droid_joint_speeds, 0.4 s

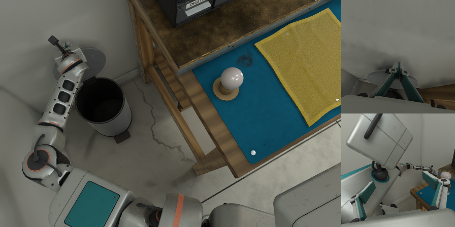R joints 96 43 -13 135 -62 71 -39, 379 -91 1084, -33 94 -8, 94 33 7, 144. L joints 68 76 -39 72 48 -47 -106, 716 863 631, 56 55 -62, 71 -71 1, 0. Torso joints 56. Camera 281 321 1602, 27 5 -96, 28 -96 3

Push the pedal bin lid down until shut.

[0.00, 0.00, 0.00, 0.00, 0.00, 0.00, 0.00, 0.00, -0.23, 0.11, -0.01, 0.24, -0.20, 0.01, 0.39, 1.00, 0.000]
